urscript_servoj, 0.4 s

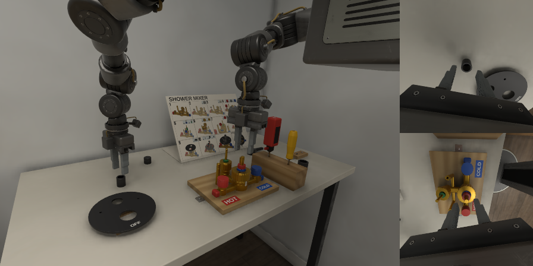R joints 82 -9 -112 100 -71 -11 93, 364 34 157, 0 0 -100, -96 -27 0, 35. L joints 77 26 -124 56 -50 11 -127, 595 355 65, 0 0 -100, -96 -27 0, 46. Torso joints 919. Base. Camera -74 506 386, 79 -54 -29, -56 -83 4
servoj([1.4352, -0.1532, -1.9568, 1.7540, -1.2310, -0.1960, 1.6302]) # right
rq_move(174) # right
servoj([1.3477, 0.4571, -2.1604, 0.9702, -0.8788, 0.1919, -2.2252]) # left
rq_move(149) # left
set_torso([0.919])
set_base([0.000, 0.000, 0.0000])

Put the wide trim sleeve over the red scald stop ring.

servoj([1.7091, -0.0756, -1.9082, 2.0218, -1.1972, -0.0252, 1.7998]) # right
rq_move(165) # right
servoj([1.3507, 0.4584, -2.1599, 0.9760, -0.8808, 0.1893, -2.2228]) # left
set_torso([0.918])
set_base([0.000, 0.000, 0.0002])
